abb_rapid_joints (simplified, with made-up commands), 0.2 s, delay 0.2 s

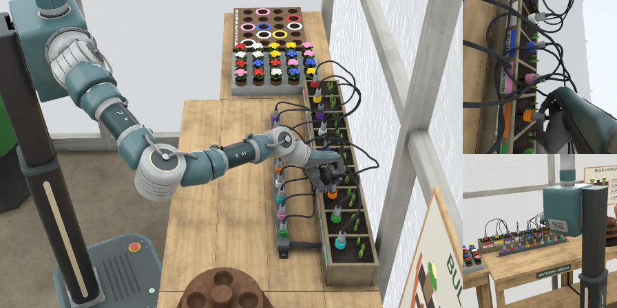R joints 33 69 -47 88 28 -39 6, 594 -500 127, 23 -59 -77, 94 33 3, 3, tips 16 34 106, 18 59 110, 7 45 63, -10 43 55, -22 42 51. Torso joints 764. Base. Camera -40 -1353 1192, 28 69 -67, 92 -40 -3
MoveAbsJ [33.0,69.3,-46.7,87.8,28.0,-38.8,6.3], v10, fine, tool0;
g_MoveTo 2.5;
Set_thumb [16.2,34.2,106.3];
Set_index [18.0,58.7,109.5];
Set_middle [6.5,44.8,62.6];
Set_ring [-9.8,43.1,54.9];
Set_little [-21.7,42.0,50.8];
Set_torso [763.6];
Set_base [0.0,0.0,0.0];

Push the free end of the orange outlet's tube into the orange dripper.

MoveAbsJ [31.5,68.8,-46.6,87.3,26.3,-37.4,8.1], v50, fine, tool0;
g_MoveTo 0.0;
Set_thumb [19.9,50.7,96.7];
Set_index [22.4,40.7,97.6];
Set_middle [6.5,44.8,62.8];
Set_ring [-10.2,43.5,55.6];
Set_little [-21.3,42.1,50.9];
Set_base [0.1,0.0,0.0];
